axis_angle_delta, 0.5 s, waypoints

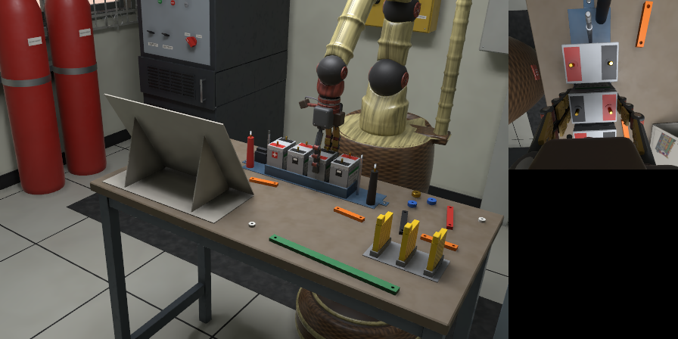R 432 -69 76, 1 0 -100, 99 -11 1, 78. Base. Camera 1799 413 713, -80 -42 -42, -47 88 2

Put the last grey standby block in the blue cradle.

position: 0.0 0.1 0.1; rotation: 0.64 0.77 -0.02 0.1; gripper: 9.0
base: 0.0 0.0 0.0
